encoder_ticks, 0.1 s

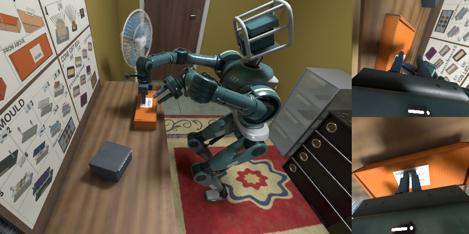R joints 93 5 -85 59 89 -95 -126, 554 -1 73, 2 2 -100, 0 -100 -2, 8. L joints 113 14 -106 117 57 -100 26, 478 59 133, 78 28 -56, 56 11 82, 35. Torso joints 252. Base. Camera 485 792 634, -12 -76 -64, -99 6 11
3109,2100,1084,2715,3066,966,613,8,3330,2209,839,3380,2701,908,2343,35,252,0,0,2048

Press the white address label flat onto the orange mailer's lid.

3103,2100,1082,2711,3066,969,609,9,3374,2327,823,3440,2700,946,2289,60,252,0,0,2048
